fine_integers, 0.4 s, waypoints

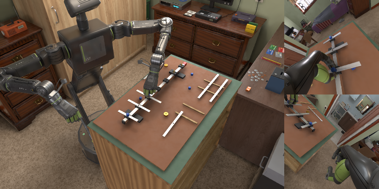R 403 -311 1012, 0 0 -100, 90 43 0, 15, tips 18 26 107, 17 68 107, 6 43 74, -10 40 66, -21 39 60. L 445 156 946, 0 0 -100, -50 86 0, 14, tips 15 -30 124, 24 -58 126, 7 -59 125, -10 -43 56, -22 -41 51. Base. Camera 1237 -466 1926, -58 42 -70, 61 79 -3
40284,-31065,101155,-16780,-26486,-12,1492,1758,2573,10663,1742,6798,10748,620,4331,7401,-964,4031,6566,-2121,3893,5952,44474,15582,94627,-8175,30306,14,1365,1528,-2975,12442,2375,-5808,12605,652,-5870,12548,-1046,-4284,5619,-2193,-4138,5103,0,0,0

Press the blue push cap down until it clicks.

40244,-31060,101175,-16779,-26489,-8,1523,1749,2544,10722,1740,6800,10743,622,4339,7368,-973,3999,6495,-2069,3941,5965,44494,15661,96297,-8179,30273,-20,2266,1548,-2850,12432,2382,-6521,12595,656,-6576,12539,-1021,-4025,6289,-2101,-3933,5769,-2,0,3
